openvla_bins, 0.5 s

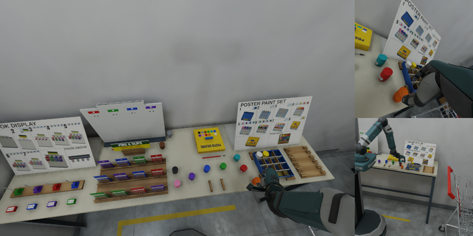R 406 293 716, 6 47 88, 58 -73 36, 29, tips 15 16 125, 15 77 126, 6 43 74. Base. Head 83 52. Camera 825, 0 -62 -78

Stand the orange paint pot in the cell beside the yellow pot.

128 128 131 87 114 79 78 128 128 128 128 128 128 128 128 128 128 128 128 128 128
